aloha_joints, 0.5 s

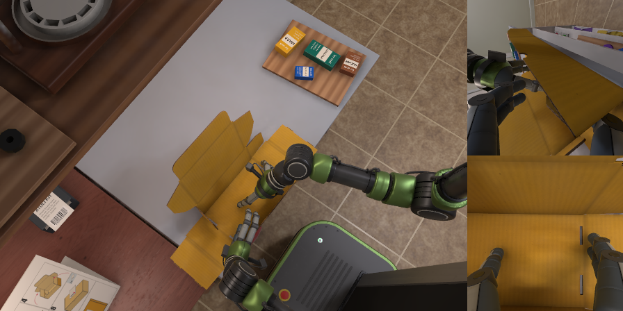R joints -19 -10 102 35 -65 91, 459 -48 768, 38 -1 -93, 5 -100 3, 126, tips 0 -76 145, 12 74 147, -12 74 146. L joints -1 -20 110 19 -72 -81, 410 67 814, 33 -83 -45, 9 50 -86, 63, tips 0 42 145, 12 -38 147, -12 -38 146. Torso joints 637. Base. Camera 330 244 1994, 18 -26 -95, -81 -59 0
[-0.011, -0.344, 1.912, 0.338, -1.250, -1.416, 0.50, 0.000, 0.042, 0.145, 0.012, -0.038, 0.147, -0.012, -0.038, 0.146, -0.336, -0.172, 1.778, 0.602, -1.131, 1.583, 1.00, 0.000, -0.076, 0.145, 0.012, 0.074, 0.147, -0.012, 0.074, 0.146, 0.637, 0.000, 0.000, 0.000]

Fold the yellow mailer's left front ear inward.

[-0.015, -0.333, 1.885, 0.386, -1.270, -1.514, 0.48, 0.000, 0.038, 0.146, 0.012, -0.038, 0.147, -0.012, -0.038, 0.146, -0.332, -0.173, 1.754, 0.616, -1.119, 1.558, 0.93, 0.000, -0.069, 0.148, 0.012, 0.074, 0.147, -0.012, 0.058, 0.151, 0.636, 0.000, 0.000, 0.000]
